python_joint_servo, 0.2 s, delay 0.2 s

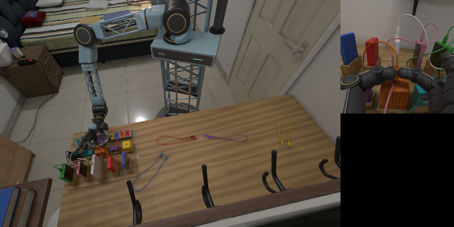R joints 75 95 27 87 74 59 -86, 661 -330 117, 89 46 -8, 46 -89 4, 1, tips 0 -14 157, 30 96 176, 0 10 160, -30 96 175. Torso joints 729. Camera 904 253 1016, -54 -21 -81, -31 95 -4
arm.servo_j([1.313, 1.651, 0.473, 1.511, 1.286, 1.028, -1.505])
arm.gripper.move(0.001)
arm.move_thumb(0.000, -0.014, 0.157)
arm.move_index(0.030, 0.096, 0.176)
arm.move_middle(0.000, 0.010, 0.160)
arm.move_ring(-0.030, 0.096, 0.175)
torso.move(0.729)

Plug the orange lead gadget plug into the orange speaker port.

arm.servo_j([1.311, 1.641, 0.472, 1.520, 1.290, 1.026, -1.465])
arm.gripper.move(0.000)
arm.move_thumb(0.000, 0.005, 0.144)
arm.move_index(0.030, 0.095, 0.176)
arm.move_middle(0.000, -0.021, 0.136)
arm.move_ring(-0.030, 0.094, 0.176)
